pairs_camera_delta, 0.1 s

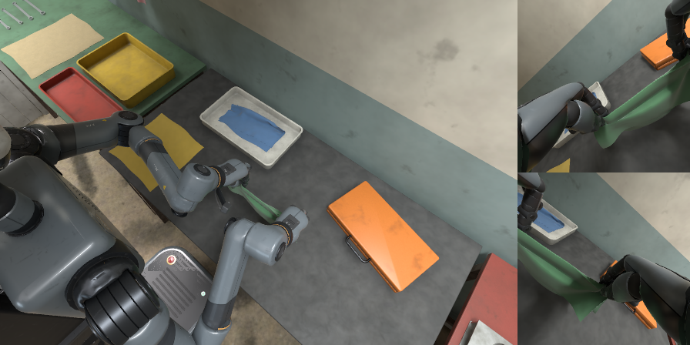R 84 152 841, 5 42 91, 67 -69 28, 0, tips 14 54 121, 25 63 126, 6 70 122, -14 43 56. L -55 38 904, 6 41 91, -66 70 -27, 0, tips 9 -52 120, 24 -53 126, 6 -70 122, -14 -43 56. Base. Camera 977, 0 -48 -88

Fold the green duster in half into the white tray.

R: position x=-14 y=-18 z=+10 rotation rx=+0.3 ry=+0.3 rz=-0.2 thumb thumb_x=+7 thumb_y=+22 thumb_z=-12 index index_x=-2 index_y=-20 index_z=-7 middle middle_x=+0 middle_y=-6 middle_z=-2 ring ring_x=+0 ring_y=+0 ring_z=+0 | L: position x=-14 y=-17 z=+8 rotation rx=+0.1 ry=+0.2 rz=-0.1 thumb thumb_x=+11 thumb_y=-24 thumb_z=-13 index index_x=-2 index_y=+23 index_z=-11 middle middle_x=+0 middle_y=+1 middle_z=+0 ring ring_x=+0 ring_y=+0 ring_z=+0 | base forward=+0 left=+0 turn_left=+0.0
